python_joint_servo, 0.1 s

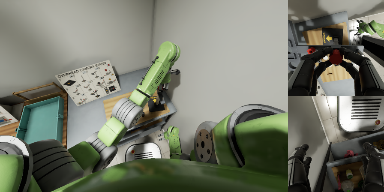R joints 21 -22 1 78 162 67 51, 216 -250 647, 0 0 -100, 0 100 0, 126, tips 18 -74 147, 18 74 147, -18 74 147, -18 -74 147. L joints -44 23 67 27 112 158 156, 458 -167 1158, 0 -1 -100, -100 -1 0, 14, tips 19 15 148, 18 -15 147, -18 -17 148, -18 17 148. Torso joints 836. Base. Head -7 59. Camera 100 -11 1668, 51 -7 -85, -13 -99 0
right.servo_j([0.362, -0.383, 0.013, 1.360, 2.825, 1.162, 0.892])
right.gripper.move(0.126)
right.move_thumb(0.018, -0.074, 0.147)
right.move_index(0.018, 0.074, 0.147)
right.move_middle(-0.018, 0.074, 0.147)
right.move_ring(-0.018, -0.074, 0.147)
left.servo_j([-0.764, 0.397, 1.178, 0.464, 1.954, 2.755, 2.725])
left.gripper.move(0.014)
left.move_thumb(0.019, 0.015, 0.148)
left.move_index(0.018, -0.015, 0.147)
left.move_middle(-0.018, -0.017, 0.148)
left.move_ring(-0.018, 0.017, 0.148)
torso.move(0.836)
base.move(0.000, 0.000, 0.000)
head.move(-0.127, 1.024)

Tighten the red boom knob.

right.servo_j([0.362, -0.382, 0.013, 1.359, 2.824, 1.162, 0.892])
left.servo_j([-0.762, 0.398, 1.179, 0.459, 1.960, 2.749, 2.702])
left.gripper.move(0.000)
left.move_thumb(0.019, 0.010, 0.144)
left.move_index(0.018, -0.007, 0.143)
left.move_middle(-0.018, -0.007, 0.143)
left.move_ring(-0.018, 0.006, 0.143)
